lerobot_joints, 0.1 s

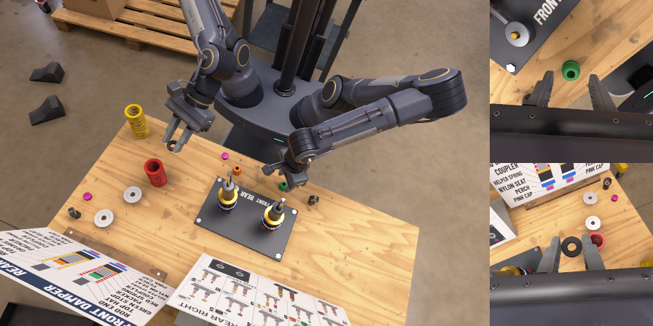R joints 9 11 44 107 -68 64 78, 492 -165 252, 65 -24 -72, -33 -94 1, 29. L joints 22 29 49 118 -46 61 5, 370 135 51, 0 0 -100, -76 -65 1, 48. Torso joints 374. Base. Camera 799 99 916, -45 -11 -89, -39 92 8
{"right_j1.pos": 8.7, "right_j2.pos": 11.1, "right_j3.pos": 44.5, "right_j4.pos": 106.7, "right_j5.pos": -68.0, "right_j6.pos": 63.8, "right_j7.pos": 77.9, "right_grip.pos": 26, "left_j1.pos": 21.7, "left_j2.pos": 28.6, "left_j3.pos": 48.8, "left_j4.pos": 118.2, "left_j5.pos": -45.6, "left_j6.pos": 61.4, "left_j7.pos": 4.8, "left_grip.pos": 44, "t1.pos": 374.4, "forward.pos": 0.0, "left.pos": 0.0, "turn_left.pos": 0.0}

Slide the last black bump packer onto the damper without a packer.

{"right_j1.pos": 6.2, "right_j2.pos": 12.2, "right_j3.pos": 47.2, "right_j4.pos": 100.9, "right_j5.pos": -64.0, "right_j6.pos": 64.1, "right_j7.pos": 67.6, "right_grip.pos": 17, "left_j1.pos": 21.7, "left_j2.pos": 28.6, "left_j3.pos": 48.8, "left_j4.pos": 118.2, "left_j5.pos": -45.6, "left_j6.pos": 61.4, "left_j7.pos": 4.8, "left_grip.pos": 44, "t1.pos": 374.4, "forward.pos": 0.1, "left.pos": 0.0, "turn_left.pos": 0.0}
